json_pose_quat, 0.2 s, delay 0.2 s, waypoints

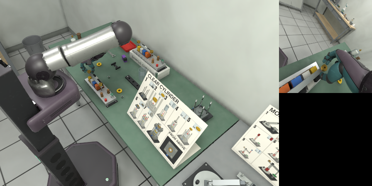R 396 192 91, 0 2 -100, -31 95 1, 35, tips 15 22 124, 24 71 126, 7 72 125, -10 40 66, -21 39 60. Base. Camera -174 -697 1009, 51 41 -75, 63 -78 0
{"arm": {"position": [0.396, 0.192, 0.091], "rotation": [0.002, -0.155, 0.988, 0.007], "gripper": 0.035, "thumb": [0.015, 0.022, 0.124], "index": [0.024, 0.071, 0.126], "middle": [0.007, 0.072, 0.125], "ring": [-0.010, 0.040, 0.066], "little": [-0.021, 0.039, 0.060]}, "base": [0.000, 0.000, 0.000]}

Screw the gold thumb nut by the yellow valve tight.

{"arm": {"position": [0.400, 0.190, 0.092], "rotation": [-0.011, -0.663, 0.749, 0.007], "gripper": 0.034, "thumb": [0.014, 0.021, 0.124], "index": [0.024, 0.071, 0.125], "middle": [0.006, 0.072, 0.125], "ring": [-0.010, 0.041, 0.065], "little": [-0.021, 0.040, 0.059]}}
